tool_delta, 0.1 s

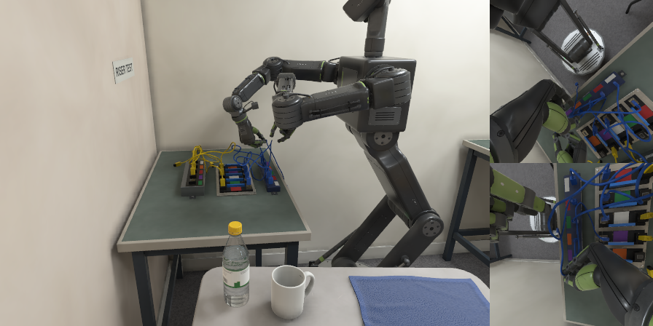R 75 426 1408, 65 49 59, -10 82 -57, 0, tips 15 36 125, 24 48 125, 6 49 127, -10 42 56, -22 42 51. L 125 372 1284, -59 80 9, -81 -59 -4, 12, tips 15 -28 124, 15 -66 125, 6 -43 74, -10 -40 66, -21 -39 59. Base. Camera 553, 0 35 94, 100 1 0

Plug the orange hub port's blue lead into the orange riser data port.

R500500500t502520493i498493497m499489494r500500500l501499501 L499502516500500500501t500500500i500499500m500500500r500500500l500500500 B500500500
